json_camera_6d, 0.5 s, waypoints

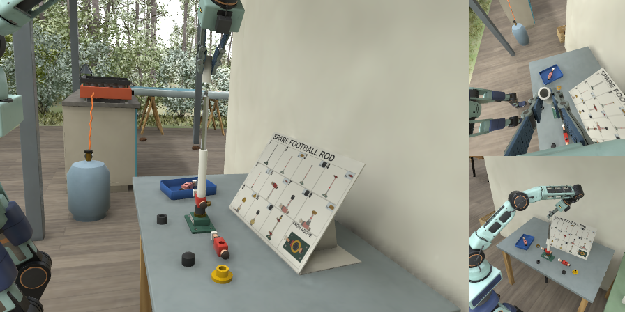R -71 -243 942, -26 63 74, 94 -1 33, 23. Base. Camera 453, 7 -97 -23
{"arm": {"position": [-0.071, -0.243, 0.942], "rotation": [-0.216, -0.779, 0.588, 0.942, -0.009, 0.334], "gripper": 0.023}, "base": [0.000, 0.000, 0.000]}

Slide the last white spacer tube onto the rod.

{"arm": {"position": [-0.079, -0.110, 0.975], "rotation": [-0.217, -0.778, 0.590, 0.943, -0.010, 0.333], "gripper": 0.012}, "base": [0.000, 0.000, 0.000]}
